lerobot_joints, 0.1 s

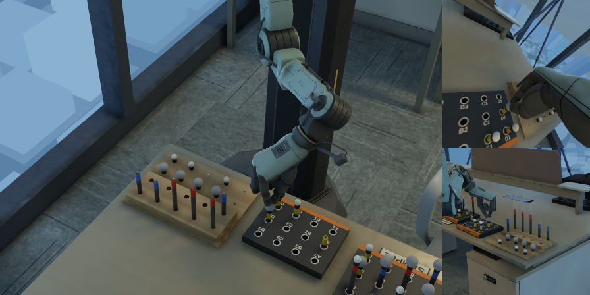R joints -66 13 91 -42 -99 79, 410 391 102, 7 -2 -100, 92 -38 7, 0, tips 20 47 149, 23 61 150, 8 53 86, -14 49 77. Torso joints 696. Camera 1146 1079 1204, -47 -56 -68, -76 64 0
{"j1.pos": -65.6, "j2.pos": 13.0, "j3.pos": 91.4, "j4.pos": -41.9, "j5.pos": -99.2, "j6.pos": 79.3, "grip.pos": 0, "thumb_x.pos": 19.5, "thumb_y.pos": 46.6, "thumb_z.pos": 148.5, "index_x.pos": 23.1, "index_y.pos": 61.5, "index_z.pos": 150.1, "middle_x.pos": 7.5, "middle_y.pos": 52.5, "middle_z.pos": 85.8, "ring_x.pos": -13.6, "ring_y.pos": 48.7, "ring_z.pos": 76.7, "t1.pos": 695.8}

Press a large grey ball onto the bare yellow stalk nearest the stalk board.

{"j1.pos": -65.5, "j2.pos": 13.2, "j3.pos": 91.6, "j4.pos": -41.8, "j5.pos": -100.0, "j6.pos": 78.5, "grip.pos": 0, "thumb_x.pos": 20.6, "thumb_y.pos": 53.9, "thumb_z.pos": 146.4, "index_x.pos": 24.2, "index_y.pos": 54.0, "index_z.pos": 147.6, "middle_x.pos": 7.5, "middle_y.pos": 52.5, "middle_z.pos": 85.7, "ring_x.pos": -13.6, "ring_y.pos": 48.7, "ring_z.pos": 76.6, "t1.pos": 695.2}
